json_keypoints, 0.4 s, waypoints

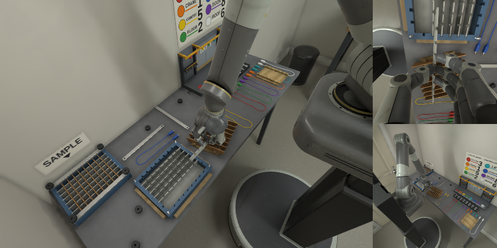R 415 177 908, 12 -1 -99, 99 -7 12, 0, tips 0 -12 175, 30 9 178, 0 9 178, -30 10 178. Base. Camera 165 565 1556, 43 -47 -77, -79 -61 -7
{"arm": {"points": [399.9, 178.9, 1027.4, 404.7, 178.0, 907.1, 424.4, 176.5, 909.6], "thumb": [0.0, -12.0, 175.2], "index": [30.3, 9.1, 177.7], "middle": [0.0, 9.1, 177.9], "ring": [-30.3, 9.6, 177.5]}, "base": [0.0, 0.0, 0.000]}

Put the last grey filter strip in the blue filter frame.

{"arm": {"points": [391.5, 329.5, 1027.5, 395.7, 329.4, 907.1, 415.5, 328.1, 909.5], "thumb": [0.0, 1.1, 169.2], "index": [30.3, 2.9, 175.4], "middle": [0.0, 2.0, 175.3], "ring": [-30.3, 4.2, 175.3]}}
